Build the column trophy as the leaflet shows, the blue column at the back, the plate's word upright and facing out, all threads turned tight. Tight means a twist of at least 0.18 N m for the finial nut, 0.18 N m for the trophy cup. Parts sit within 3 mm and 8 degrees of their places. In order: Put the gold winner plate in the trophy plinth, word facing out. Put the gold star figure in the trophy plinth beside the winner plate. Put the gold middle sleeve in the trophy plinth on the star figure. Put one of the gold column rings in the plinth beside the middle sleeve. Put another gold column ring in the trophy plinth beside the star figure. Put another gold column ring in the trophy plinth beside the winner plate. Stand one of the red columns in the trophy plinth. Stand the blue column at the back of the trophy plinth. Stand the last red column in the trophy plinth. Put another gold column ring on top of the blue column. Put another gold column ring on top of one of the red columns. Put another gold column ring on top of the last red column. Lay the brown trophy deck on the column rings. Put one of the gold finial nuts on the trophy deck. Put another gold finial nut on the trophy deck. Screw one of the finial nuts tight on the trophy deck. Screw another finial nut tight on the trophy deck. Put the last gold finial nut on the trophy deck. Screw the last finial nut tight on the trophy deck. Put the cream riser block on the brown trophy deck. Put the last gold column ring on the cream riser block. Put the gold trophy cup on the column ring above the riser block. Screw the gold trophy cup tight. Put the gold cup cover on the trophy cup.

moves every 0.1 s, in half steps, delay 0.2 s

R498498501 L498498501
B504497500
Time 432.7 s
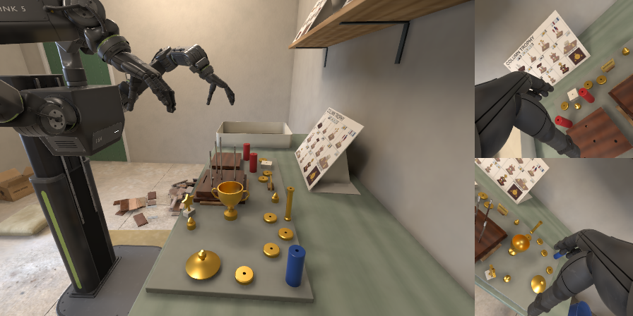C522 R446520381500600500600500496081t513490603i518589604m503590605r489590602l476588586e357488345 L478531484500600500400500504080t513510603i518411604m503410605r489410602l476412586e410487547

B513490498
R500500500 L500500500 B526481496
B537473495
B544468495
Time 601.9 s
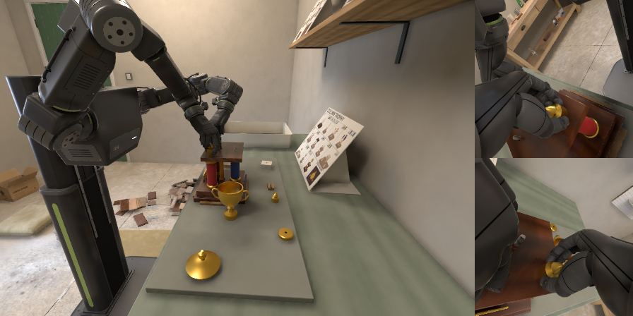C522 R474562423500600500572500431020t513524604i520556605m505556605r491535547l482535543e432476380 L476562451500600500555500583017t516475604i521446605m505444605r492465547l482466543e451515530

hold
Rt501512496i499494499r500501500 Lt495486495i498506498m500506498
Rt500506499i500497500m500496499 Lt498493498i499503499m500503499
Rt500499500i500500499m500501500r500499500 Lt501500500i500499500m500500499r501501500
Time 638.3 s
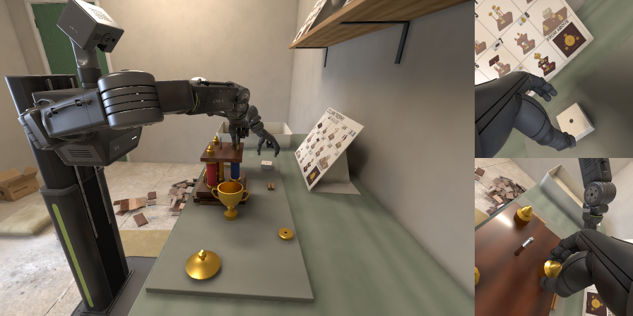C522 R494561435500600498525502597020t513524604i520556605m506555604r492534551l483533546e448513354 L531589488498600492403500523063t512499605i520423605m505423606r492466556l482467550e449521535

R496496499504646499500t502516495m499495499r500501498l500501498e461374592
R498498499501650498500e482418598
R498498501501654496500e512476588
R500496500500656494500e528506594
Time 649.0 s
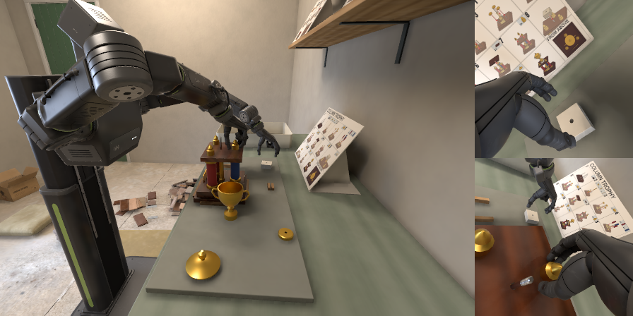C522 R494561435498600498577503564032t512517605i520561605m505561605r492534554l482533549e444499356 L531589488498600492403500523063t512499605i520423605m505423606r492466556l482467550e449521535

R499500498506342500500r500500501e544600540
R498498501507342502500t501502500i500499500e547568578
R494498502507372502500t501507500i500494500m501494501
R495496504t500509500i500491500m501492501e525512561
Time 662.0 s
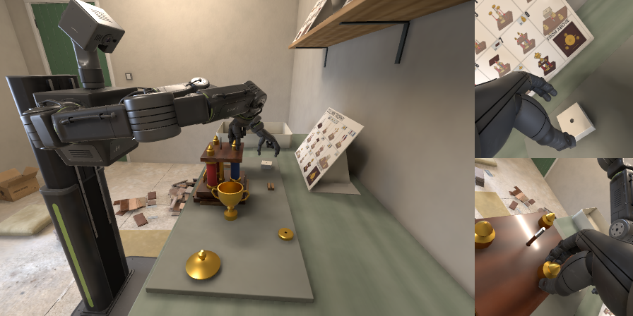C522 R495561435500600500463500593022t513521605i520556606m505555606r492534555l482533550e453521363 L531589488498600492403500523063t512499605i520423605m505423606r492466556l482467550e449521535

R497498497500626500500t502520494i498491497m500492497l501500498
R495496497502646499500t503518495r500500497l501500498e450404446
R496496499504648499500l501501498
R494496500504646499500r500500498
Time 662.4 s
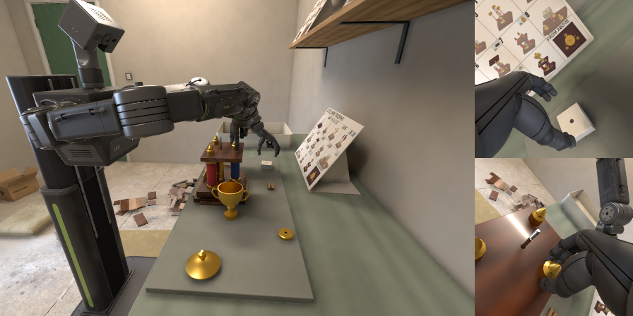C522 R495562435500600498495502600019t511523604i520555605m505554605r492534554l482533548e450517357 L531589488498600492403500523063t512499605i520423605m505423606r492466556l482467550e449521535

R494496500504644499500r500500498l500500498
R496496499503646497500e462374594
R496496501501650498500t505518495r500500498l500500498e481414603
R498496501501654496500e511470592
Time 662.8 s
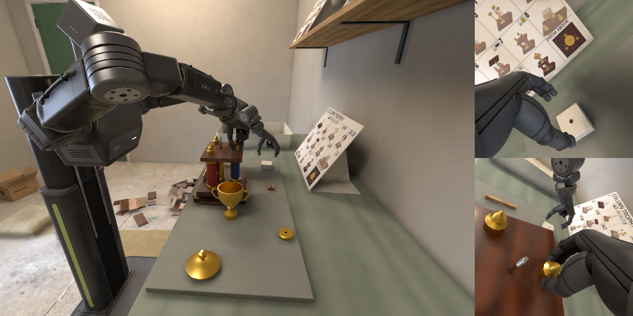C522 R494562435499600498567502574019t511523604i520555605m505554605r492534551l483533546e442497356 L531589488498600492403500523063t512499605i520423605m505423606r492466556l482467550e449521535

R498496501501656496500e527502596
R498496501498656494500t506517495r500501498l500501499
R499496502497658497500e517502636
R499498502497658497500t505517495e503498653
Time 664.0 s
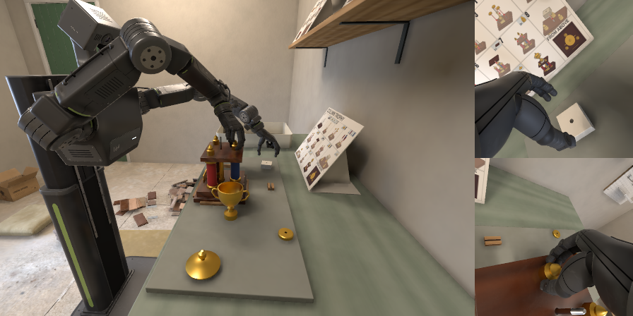C522 R494561435500600500561500421024t511520605i520557605m505556605r492534549l482533544e442487395 L531589488498600492403500523063t512499605i520423605m505423606r492466556l482467550e449521535

R496498499502362499500t501499500r500499505l501499503e512536356
R494498500502360499500
R495498497502358499500l501499502
R497498497501360498500
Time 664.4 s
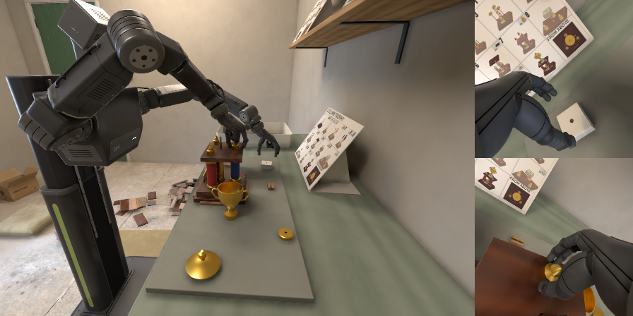C522 R495562435499600500595501468031t512517605i520561605m505561605r492533552l482533547e442487380 L531589488498600492403500523063t512499605i520423605m505423606r492466556l482467550e449521535

R499498496501360498500r500501501l500500501
R499498496503360497500
R501496496504358499500l500501501
R503496497504358499500
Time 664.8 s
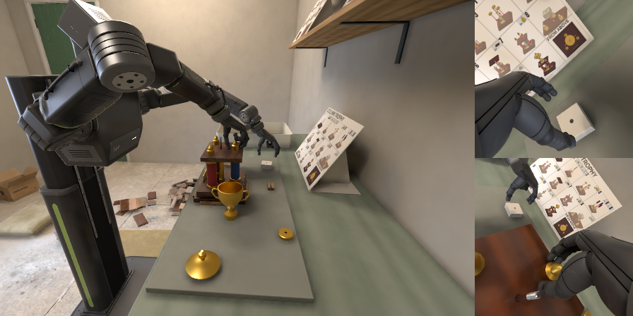C522 R494562435498600499591502540032t512517605i520561605m505561605r492533555l483532549e443496360 L531589488498600492403500523063t512499605i520423605m505423606r492466556l482467550e449521535

R503498497504358499500
R499498498506358500500t501501500m500499500e540600526
R498498499506384500500t501506500i500494500m500493500
R494498502507424502500i500490500m500489500e522534533
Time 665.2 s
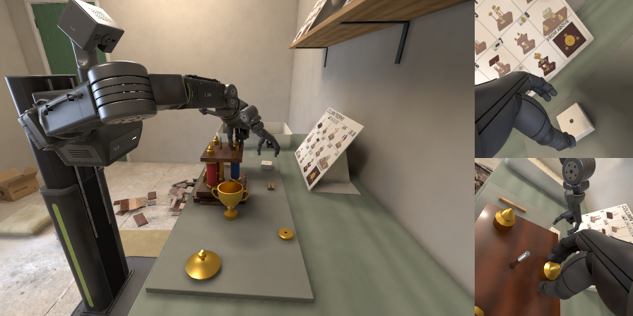C522 R494561435500600497540503592032t512517605i520561605m505561605r492534555l482533550e446512352 L531589488498600492403500523063t512499605i520423605m505423606r492466556l482467550e449521535

Rt500506500i500495500m500494500
R496498499502488501500t500502500i500502500m500499500
R497498497500524500500t500508498i499497499m500497498
R498498499500566500500t501515496i499493498m500494497r500500498l500500498
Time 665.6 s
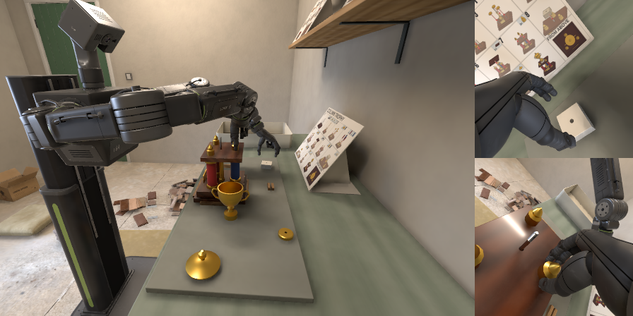C522 R494561435500600500491500600021t513521605i520555606m505554606r492534555l482533550e450520356 L531589488498600492403500523063t512499605i520423605m505423606r492466556l482467550e449521535

R498498499499604498500t501513496e468432467
R496498499499626498500t501513496m499493497r500500497
R496498499501636498500t502515495i499493498m499492497l501500498
R496498501504638499500t502516495i498492498r499500498e460368544
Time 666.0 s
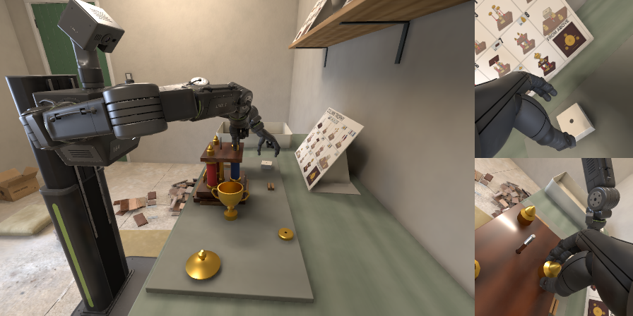C522 R495562435500600499516501599019t513523605i520555605m506554605r492534554l482533548e448515353 L531589488498600492403500523063t512499605i520423605m505423606r492466556l482467550e449521535

R496498501504640499500t502517495i498491498m500491497r499500498l500500498
R498496501504640499500m500492497r500500498l500500498
R498496499501642498500r500500498
R500496500501642496500e513472600
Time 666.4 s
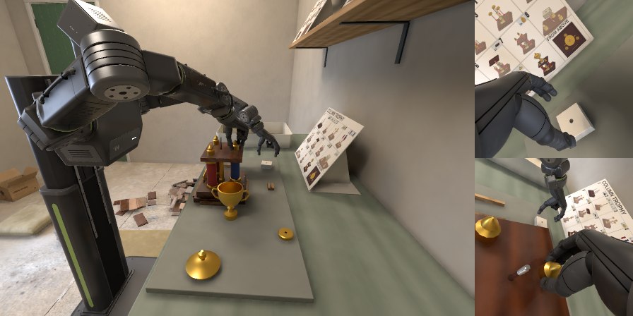C522 R494562435499600499577502564019t512523604i520554605m505554605r492534551l483533546e442496357 L531589488498600492403500523063t512499605i520423605m505423606r492466556l482467550e449521535

R498496501499642496500t504517494r500501498l500501498
R498498501499642496500e519496619
R498498499498642499500e507490637
R498498499498642499500e498492644
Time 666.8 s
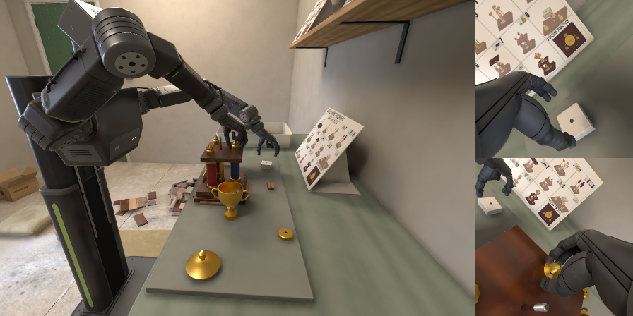C522 R494562435499600501600501495019t511523604i520554605m505554605r492534549l482533544e442488371 L531589488498600492403500523063t512499605i520423605m505423606r492466556l482467550e449521535

R496496501498616499500t506518495i499494498r500501499l500501500e491496625
R496496501498576499500
Rt510518495
Rt512518495i498493498r499501499
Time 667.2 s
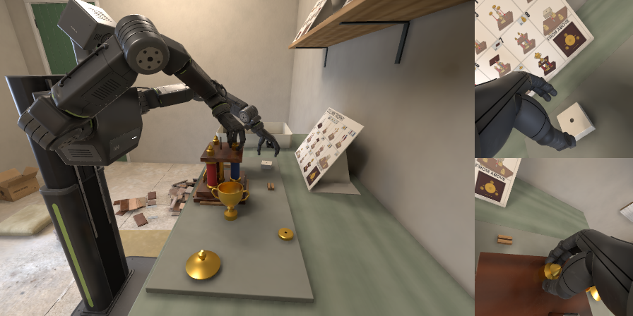C522 R495562435500600501571501430019t508522604i520553605m505554605r492535548l482534543e442487391 L531589488498600492403500523063t512499605i520423605m505423606r492466556l482467550e449521535

hold
hold
Rt513517495
Rt506508499i499497499m500496499
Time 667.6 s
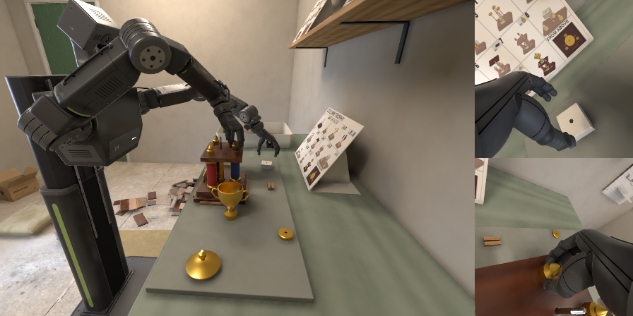C522 R494562435501600500559499419018t507523604i520553605m505553605r491536547l482535543e441487396 L531589488498600492403500523063t512499605i520423605m505423606r492466556l482467550e449521535

R498498501t499500500i501500500m500501500
R498498501501500502500t500499500i500501500
Rt501499500i500502500m500502500
R496500501501498502500t501499500i500503500m500502500
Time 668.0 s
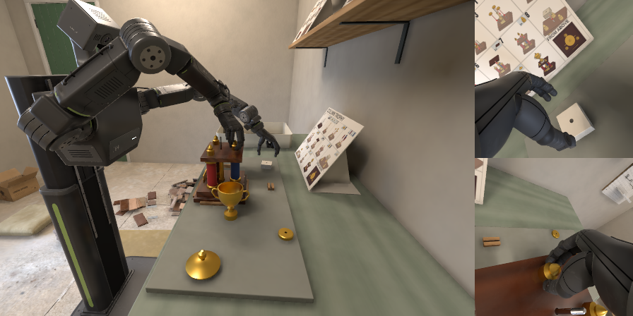C522 R495561435501600500559499419021t506522604i520554605m505554605r491536547l482535543e441487396 L531589488498600492403500523063t512499605i520423605m505423606r492466556l482467550e449521535

R496500499501492502500t501497500i500504500m500503500
R496500499501460502500t503495500i500505500m500506500r500500501l500499503e511506457
R498500499500424500500t504497500r500498505
R497498497500394500500t504499500m500503500r500499504l501498503
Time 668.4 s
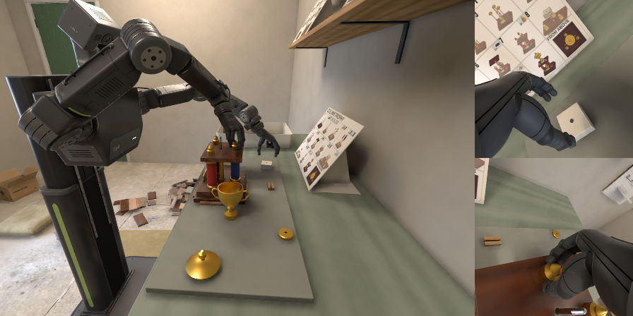C522 R495562435500600500560500420025t507520604i520557605m505557605r491536547l482535543e441487396 L531589488498600492403500523063t512499605i520423605m505423606r492466556l482467550e449521535

R497498497502380499500r500499505l501499504
R496498499502374499500r500499504e511536366
R496498499502378499500t501503501i500497500m500497500r500499504l500500503
R498498499502410499500t501508501i500495500m500491500e511550397
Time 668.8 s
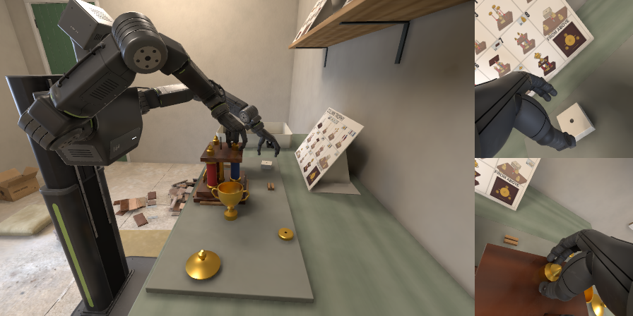C522 R495562435500600500589500454032t511517604i520561605m505562606r491535552l482533547e442486384 L531589488498600492403500523063t512499605i520423605m505423606r492466556l482467550e449521535

Rt501510500i500495500m500494500
Rt501506500i500495500m500494500
Rt500500499i500495500m500498499
Rt500508498i500498499m500497498
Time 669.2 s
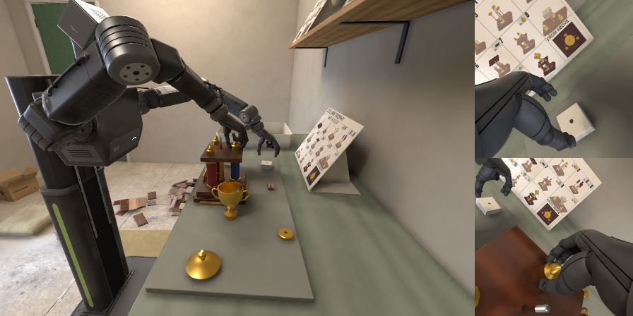C522 R494562435500600500600501505023t512521605i520556605m505555606r491534555l482533550e443492367 L531589488498600492403500523063t512499605i520423605m505423606r492466556l482467550e449521535

R498500499501506502500t501519495i499494498m500492497r500500498l501500498
R497498497500526500500t503528490i498490496m500489495
R498498499500546500500t503529488i498489496m500488495r500500497
R498498499500556500500t503529488i498488496m500486494l501500498
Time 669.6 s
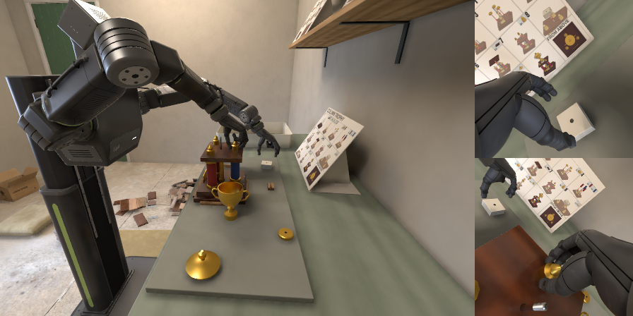C522 R494562435499600500600501507019t513523605i520554605m505554605r491534554l482533549e444493367 L531589488498600492403500523063t512499605i520423605m505423606r492466556l482467550e449521535

R499498498500554500500t504528489r500500498
R499498498500550500500r500500498l500500498
R497498497500548500500t508528488r500500498l500500498e505494546
R497498497498548501500e498484554
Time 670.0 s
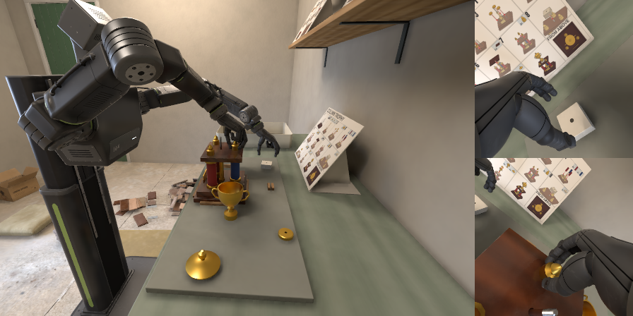C522 R494562435499600501599501484018t509524605i520553605m506555605r491534552l483533547e444492372 L531589488498600492403500523063t512499605i520423605m505423606r492466556l482467550e449521535

R497498497498546501500t511528488m498485493r500500498l500501498e492476560
R497498497498546501500e487474564
R497498497500546500500e487476564
R497498497499546498500t512528489m498484493r500501499l500501499
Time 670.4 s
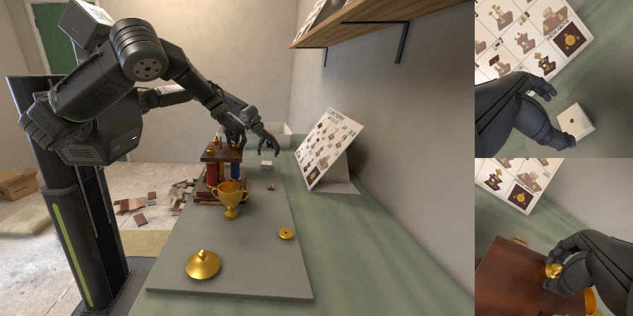C522 R494562436499600500591501460018t508524604i520552605m507555606r492533550l482533545e444490379 L531589488498600492403500523063t512499605i520423605m505423606r492466556l482467550e449521535

R497498497499548498500
R497498497500548500500t513528488r500501499l500501499
R497498497500546500500
R497496497500534500500e500506531
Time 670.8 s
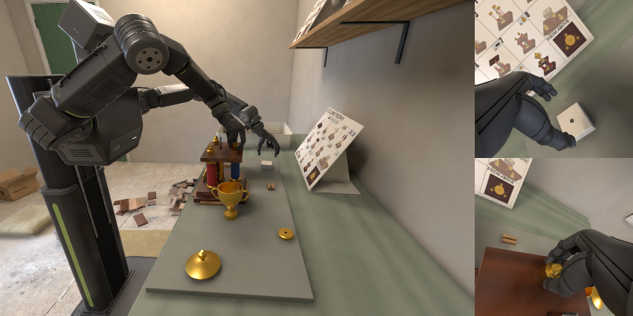C522 R494562436499600500579501439018t508524604i521553605m505555605r492534548l482534544e443487388 L531589488498600492403500523063t512499605i520423605m505423606r492466556l482467550e449521535

Rt515529488r500501499
hold
Ri497487496m500486494r500501499
hold
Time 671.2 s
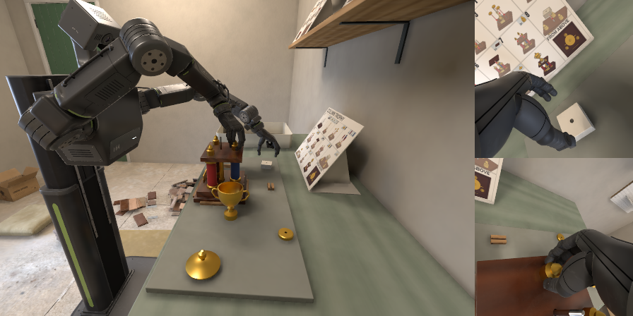C522 R494562435499600500566501425018t508524604i521554605m504554605r492535548l482535543e443487392 L531589488498600492403500523063t512499605i520423605m505423606r492466556l482467550e449521535

hold
R500498500500500500500t507515496i498493498m500494498
R500498500500498500500t501500500i501500500m501500500
Rt500499500i500501500m500501500
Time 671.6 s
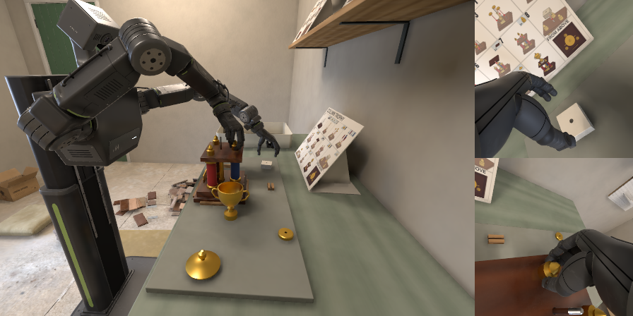C522 R494562435499600500565501424018t510524604i520554606m504553605r492536547l482535543e442487393 L531589488498600492403500523063t512499605i520423605m505423606r492466556l482467550e449521535

R500498500t501499500i500502500m500501500
Rt501499500i500502500m500502500
Rt501498500i500503500m500502500
Rt502492499i500507499m500508499r500499503l500499502
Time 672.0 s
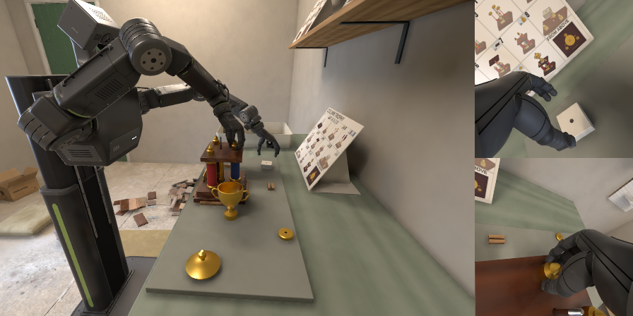C522 R494562435499600500565500424022t509521605i521556606m504555606r492536547l482535543e442487393 L531589488498600492403500523063t512499605i520423605m505423606r492466556l482467550e449521535

Rt503494500i499505500m501509499l501498503
Rm501505500r500499506l501499504
Rt501500500
R497500497t501501500l500500501
